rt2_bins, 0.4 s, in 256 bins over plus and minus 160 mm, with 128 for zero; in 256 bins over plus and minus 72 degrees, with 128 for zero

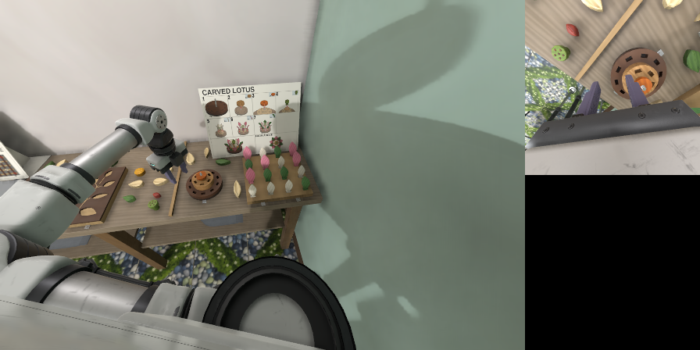R 601 374 913, 1 3 -100, 96 -28 0, 45. Base. Camera 247 12 1387, 64 10 -76, 16 -99 0

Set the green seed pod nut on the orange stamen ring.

0 95 165 128 127 128 211 150 128 128 128
